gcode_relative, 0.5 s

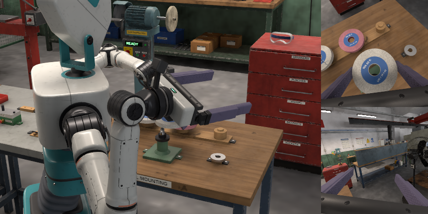R 354 -433 505, 95 29 -7, 26 -92 -28, 128. L 442 247 140, 42 20 -88, 43 -90 0, 125. Base. Camera -67 -1345 864, 26 89 -37, 96 -28 -1

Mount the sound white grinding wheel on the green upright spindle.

T2 G91 G1 X-33.2 Y-6.9 Z-11.1 A-0.2 B0.2 C3.4 S112.8
